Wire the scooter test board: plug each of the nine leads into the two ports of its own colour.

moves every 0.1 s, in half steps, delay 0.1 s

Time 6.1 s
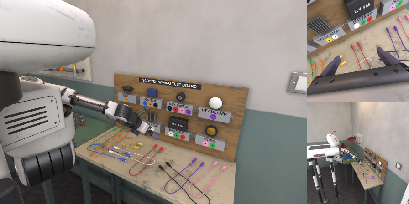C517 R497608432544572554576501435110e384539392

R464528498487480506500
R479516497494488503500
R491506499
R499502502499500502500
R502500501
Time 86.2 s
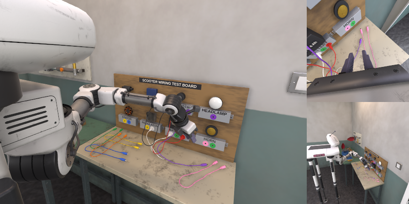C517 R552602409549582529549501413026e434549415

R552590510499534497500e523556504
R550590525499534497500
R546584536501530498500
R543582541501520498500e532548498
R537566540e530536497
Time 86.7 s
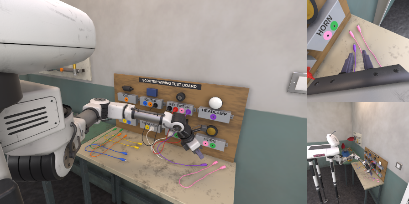C517 R566629415556582512520501402026e443567416

R523544532500502500500e523524497
R512526519e513512498
R506512510
R502504504
hold
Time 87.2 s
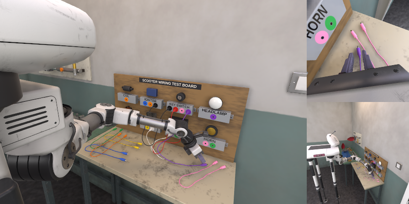C517 R570636419556582511519501402026e447570415

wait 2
R507510500
R513520501498502499500
R513528501
R509528501500502500500
R506524501
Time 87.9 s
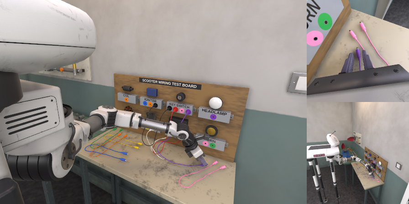C517 R572641419557582510518500402026e449573415

R504518500
hold
hold
hold
R499502502500500500474
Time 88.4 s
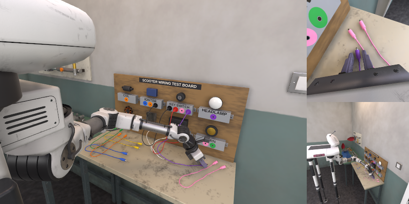C517 R573643419557582510517500401026e450575414

hold
hold
hold
hold
hold
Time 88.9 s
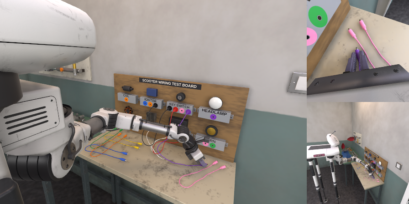C517 R573644419557582510517500401011e450576414

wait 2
R489486496
R477468491e474478505
R472444481e473462507
R473426470500498500500e471458506
R479418460500488500500e481452505
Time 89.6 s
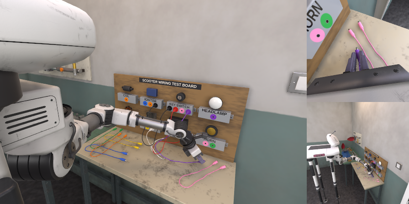C517 R568635417557582510517500402011e446571415

R484416456500476500500
R488414458500468500500
R490410462500466500500
R493408468500466500500e525444496
R496406475500466500500e532436493
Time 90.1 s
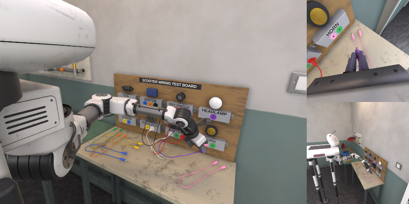C517 R564610406553581525542500409011e445559416

R498404483500466500500
R501402491500466500500
R504408500500468500500
R509418508500470500500e534446485
R514432520500474500500e532452484
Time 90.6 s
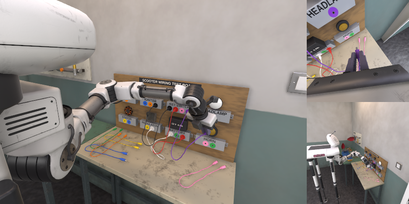C517 R564585404543581540568500427011e453543413

R519444532501476498500
R525460545501476498500
R530474555500476500500
R536488565500478500500e539496488
R537496571501480498500e539498488
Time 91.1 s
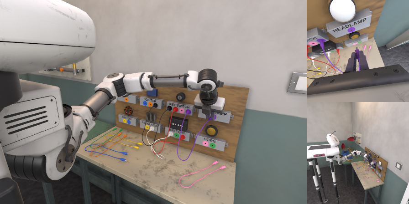C517 R571573416532581549583500445011e463535410

R528500558501486498500e531500490
R518502536
R509502519
R506502510
hold
